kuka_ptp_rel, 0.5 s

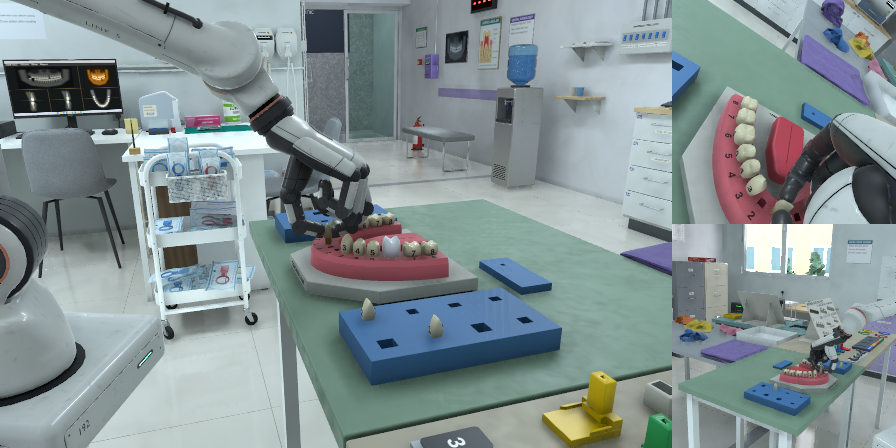R joints -26 -18 132 -25 38 15, 468 184 59, -3 -1 -100, 98 20 -3, 0, tips 25 50 155, 26 80 157, 9 63 92, -14 60 82, -31 59 74. Torso joints 355. Base. Camera 571 -543 301, -12 95 -28, 99 12 -2

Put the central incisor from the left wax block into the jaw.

PTP_REL {A1 0.04, A2 0.73, A3 1.13, A4 -0.25, A5 -2.10, A6 1.49}
SET_thumb({thumb_x -0.8, thumb_y -3.4, thumb_z 1.2})
SET_index({index_x -1.0, index_y 3.2, index_z 1.0})
SET_middle({middle_x 0.0, middle_y 0.0, middle_z -1.1})
SET_ring({ring_x 0.2, ring_y 0.0, ring_z -0.2})
SET_little({little_x -0.5, little_y 0.0, little_z -1.2})
